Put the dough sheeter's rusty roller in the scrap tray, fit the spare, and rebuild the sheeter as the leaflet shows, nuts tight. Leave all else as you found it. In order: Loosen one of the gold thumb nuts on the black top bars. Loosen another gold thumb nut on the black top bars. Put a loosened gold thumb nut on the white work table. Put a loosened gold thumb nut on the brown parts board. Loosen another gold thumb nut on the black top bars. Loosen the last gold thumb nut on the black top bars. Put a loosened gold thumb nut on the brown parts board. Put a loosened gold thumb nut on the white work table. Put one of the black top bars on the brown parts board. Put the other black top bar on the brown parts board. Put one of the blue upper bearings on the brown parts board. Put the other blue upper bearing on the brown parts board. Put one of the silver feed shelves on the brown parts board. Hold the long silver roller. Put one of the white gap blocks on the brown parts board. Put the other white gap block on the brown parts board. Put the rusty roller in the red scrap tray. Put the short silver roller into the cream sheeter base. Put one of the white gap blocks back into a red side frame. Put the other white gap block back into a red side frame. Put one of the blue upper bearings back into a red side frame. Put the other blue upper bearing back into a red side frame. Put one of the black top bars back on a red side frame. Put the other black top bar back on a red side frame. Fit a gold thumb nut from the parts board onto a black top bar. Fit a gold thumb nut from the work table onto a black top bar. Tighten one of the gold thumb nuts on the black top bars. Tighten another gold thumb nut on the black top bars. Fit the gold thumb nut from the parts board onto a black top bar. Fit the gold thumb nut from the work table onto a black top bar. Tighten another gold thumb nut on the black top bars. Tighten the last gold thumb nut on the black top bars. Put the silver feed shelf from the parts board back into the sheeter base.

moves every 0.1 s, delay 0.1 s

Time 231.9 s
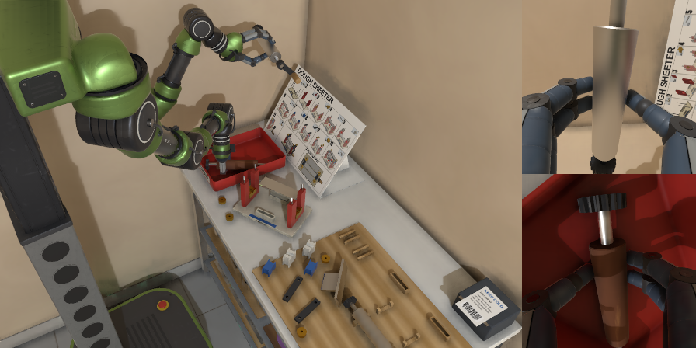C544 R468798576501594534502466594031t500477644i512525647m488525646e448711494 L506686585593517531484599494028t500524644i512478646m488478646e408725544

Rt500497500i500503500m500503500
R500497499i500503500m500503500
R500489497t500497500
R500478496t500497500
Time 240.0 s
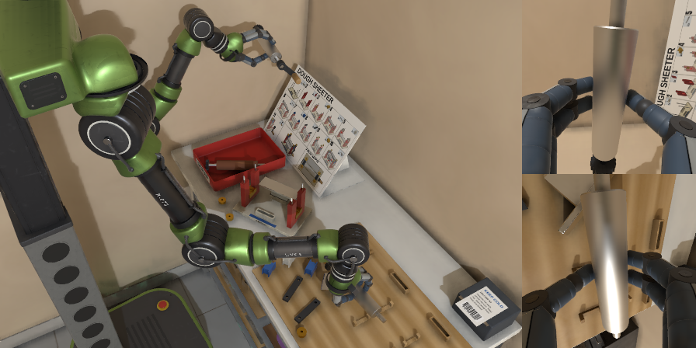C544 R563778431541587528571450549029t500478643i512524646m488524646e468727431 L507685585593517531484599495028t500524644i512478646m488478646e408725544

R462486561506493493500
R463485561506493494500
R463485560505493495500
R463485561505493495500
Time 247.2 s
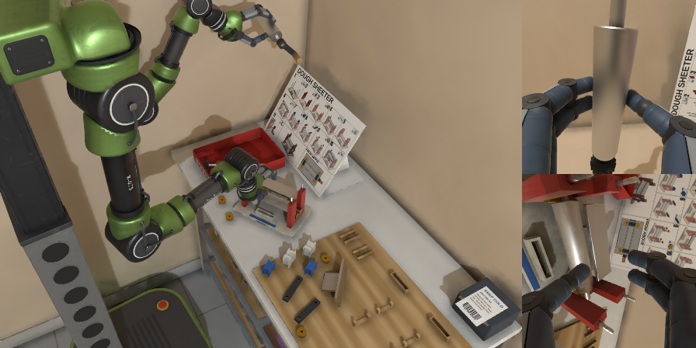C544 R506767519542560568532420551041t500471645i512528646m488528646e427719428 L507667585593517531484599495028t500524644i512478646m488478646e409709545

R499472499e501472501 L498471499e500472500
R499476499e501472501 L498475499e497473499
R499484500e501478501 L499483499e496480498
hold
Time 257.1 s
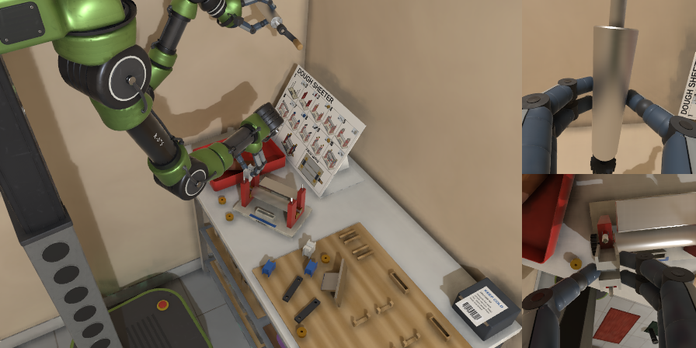C544 R492767536502600498585497447018t500482644i512517646m488517646e453701460 L507658585593517531484599495028t500524644i512478646m488478646e408698544

R499530499
R499533499
R499531499
R499525499t500509497i500492497m500491497
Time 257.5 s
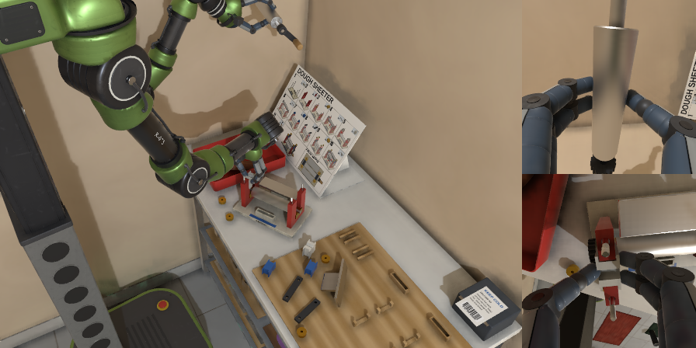C544 R492777536502600498585497447018t500482644i512517646m488517646e454700461 L507658585593517531484599495028t500524644i512478646m488478646e408698544

R499516499501499500500t500503499i500497499m500497499
Rt500499500i500501500m500501500
Rt500498500i500502500m500502500
R499497499t500497500i500503500m500503500
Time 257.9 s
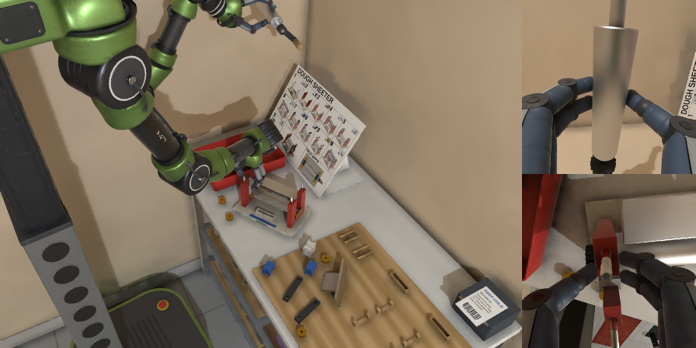C544 R492782537502600499585498447021t500480644i512518646m488518646e455699462 L507658585593517531484599495028t500524644i512478646m488478646e408698544

R499484498i500503500m500503500
R500468499
R500452499t500499500i500503500m500503500
R500444497t500498501
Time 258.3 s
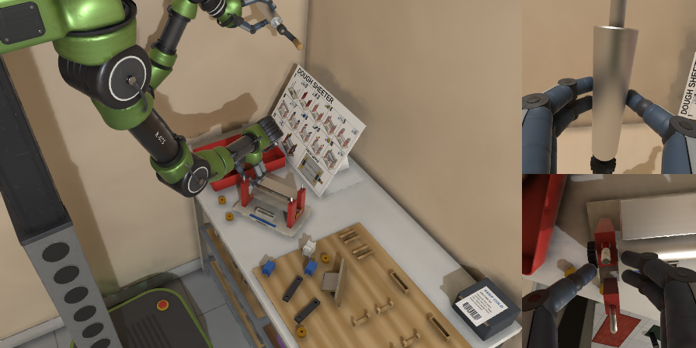C544 R492776536502600499585498448026t500478645i512521646m488521646e454700461 L507658585593517531484599495028t500524644i512478646m488478646e408698544

R505448488499500499500t500498501i500502500m500502500
R512459476t500497500i500502500m500502500
R523475461498500498500t500498500
R531488449
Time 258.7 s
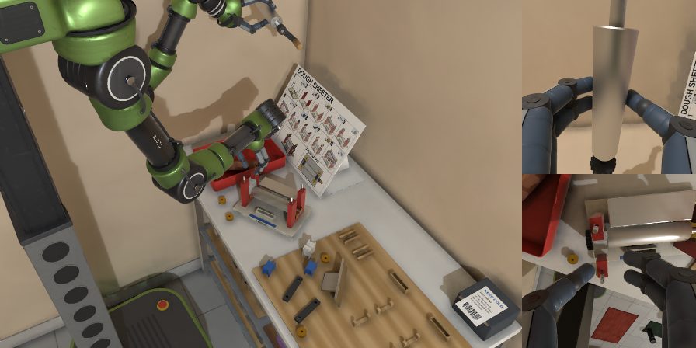C544 R494761532503600498585497447031t500476645i512524646m488524646e452701458 L506658585593517531484599495028t500524644i512478646m488478646e408698544

R537499441499501499500
R540505439
R541510439
R542513440t500499500i500501500m500501500
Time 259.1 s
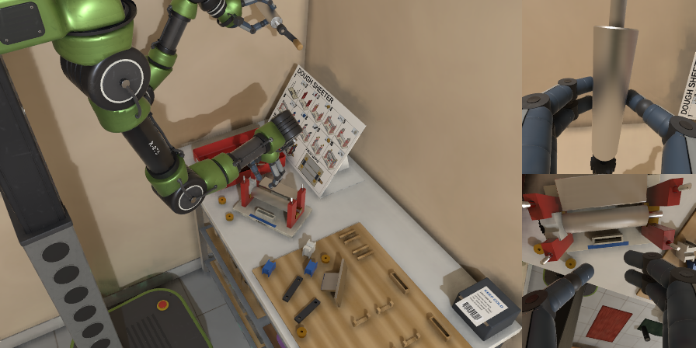C544 R507760514504600498585496447032t500475645i512524646m488524646e452703451 L507658585593517531484599495028t500524644i512478646m488478646e408698544

R543518442
R544521445500500500500
R544526448
R544531451500500501500t500499500i500501500m500501500
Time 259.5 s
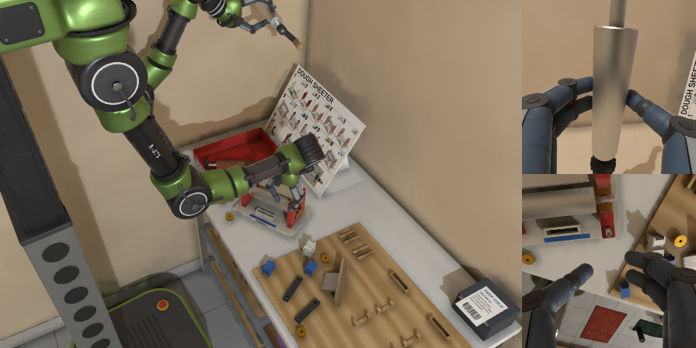C544 R521766496504600498585496447034t500474645i512525646m488525646e457703447 L507658585593517531484599495028t500524644i512478646m488478646e408698544

R541537456501499501500
R537541461501499502500
R527542472501499502500
R517538482
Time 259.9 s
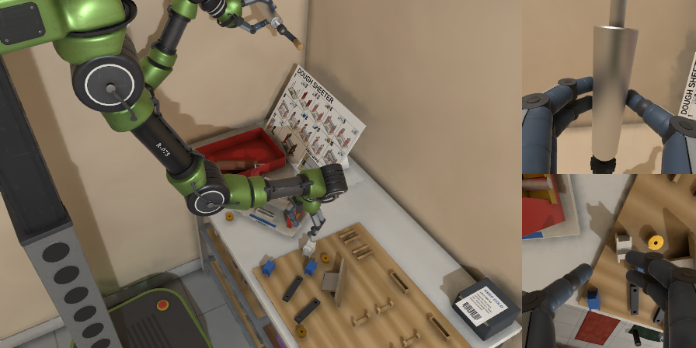C544 R534779483501600500585499447036t500473645i512526646m488526646e468699446 L507658585593517531484599495028t500524644i512478646m488478646e408698544

R507526491
R501513496500499500500
hold
hold
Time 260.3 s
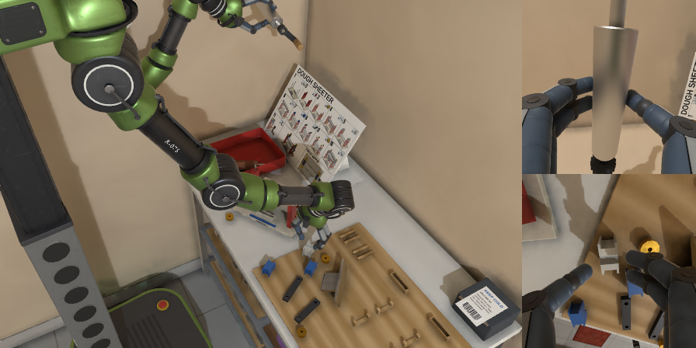C544 R538787479500600500585500448036t500473645i512526646m488526646e477695447 L507658585593517531484598495028t500524644i512478646m488478646e408698544

hold
hold
R500507500
R500514500
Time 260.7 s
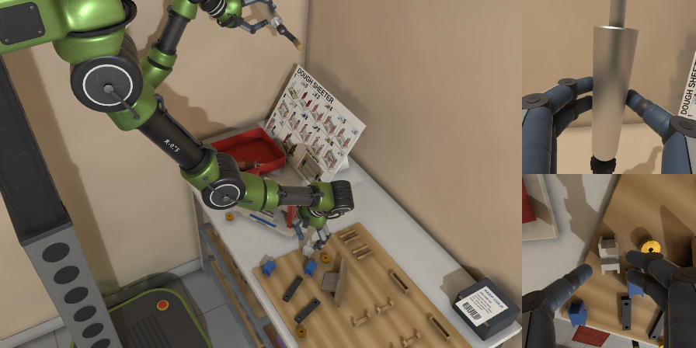C544 R537787479500600500586500448036t500473645i512526646m488526646e477694447 L507658585593517531484599495028t500524644i512478646m488478646e408698544

R500518500
R500518500
R499512500
hold
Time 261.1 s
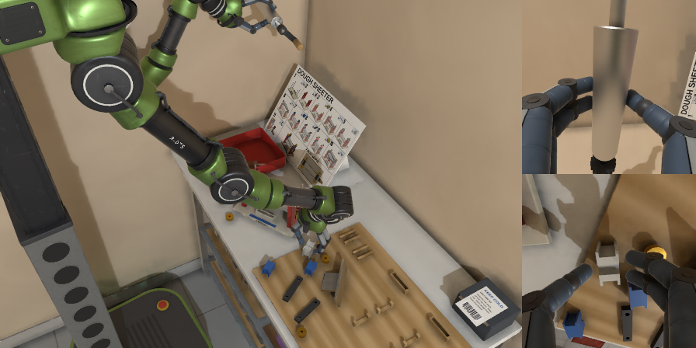C544 R538793480500600500586500448036t500473645i512526646m488526646e482691449 L507658585593517531484599495028t500524644i512478646m488478646e408698544

hold
hold
hold
Rt500508500i500492500m500492500
Rt500511500i500488500m500488500
